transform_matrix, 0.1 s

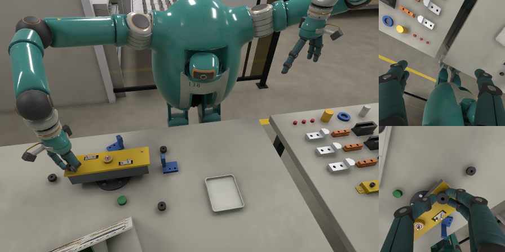R 436 -485 955, 0 1 -100, -69 -73 0, 16, tips 0 -17 145, 12 15 146, -12 17 147. L 300 270 1152, 1 0 -100, 42 -91 1, 126, tips 0 75 145, 12 -74 147, -12 -74 147. Base. Camera 918 -227 1548, -70 15 -70, 19 98 2
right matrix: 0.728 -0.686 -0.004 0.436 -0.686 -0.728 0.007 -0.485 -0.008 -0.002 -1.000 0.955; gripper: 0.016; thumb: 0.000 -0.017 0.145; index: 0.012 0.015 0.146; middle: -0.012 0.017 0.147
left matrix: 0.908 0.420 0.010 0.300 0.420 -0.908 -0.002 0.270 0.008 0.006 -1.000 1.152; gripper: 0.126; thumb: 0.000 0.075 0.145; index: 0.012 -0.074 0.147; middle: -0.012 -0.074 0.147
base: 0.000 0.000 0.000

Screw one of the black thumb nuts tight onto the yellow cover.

right matrix: 0.325 -0.946 0.000 0.436 -0.946 -0.325 0.008 -0.484 -0.007 -0.003 -1.000 0.955; gripper: 0.002; thumb: 0.000 -0.006 0.140; index: 0.012 0.007 0.143; middle: -0.012 0.005 0.142
left matrix: 0.908 0.420 0.010 0.300 0.420 -0.908 -0.003 0.270 0.008 0.007 -1.000 1.152
